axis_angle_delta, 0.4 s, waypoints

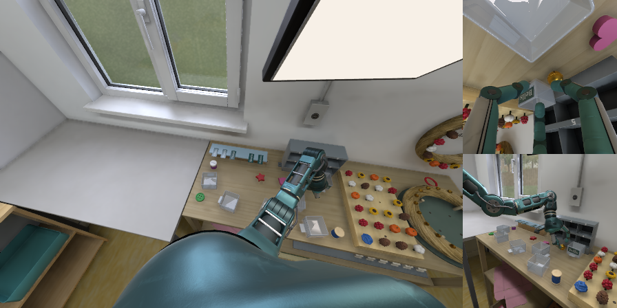R 318 -514 69, 19 -43 -88, 92 -23 31, 43, tips 0 -30 153, 26 15 153, -26 15 153. Base. Camera 101 -26 765, 59 -21 -78, -33 -94 0

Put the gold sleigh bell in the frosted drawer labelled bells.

position: 1.6 0.7 -0.1; rotation: -0.28 0.60 0.75 36.3; gripper: 4.3; thumb: 0.0 0.0 0.0; index: 0.0 0.0 0.0; middle: 0.0 0.0 0.0
base: 0.0 0.0 0.0
